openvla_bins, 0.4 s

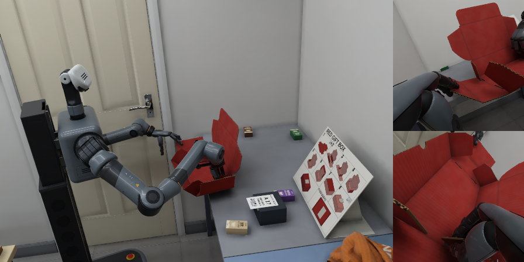R 105 242 1675, 28 92 29, -10 -27 96, 0, tips 17 37 122, 24 51 124, 6 53 124, -13 53 121. L -138 96 1978, 46 88 12, -89 46 6, 96, tips 17 13 122, 29 -108 123, 6 -104 125, -18 -107 121. Base. Camera 1770, -8 -90 -43

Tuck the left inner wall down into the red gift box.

128 128 128 128 128 128 0 128 128 129 128 129 129 128 128 128 128 127 127 125 124 141 128 128 128 255 128 128 128 128 128 128 128 126 128 128 128 128 128 128 128
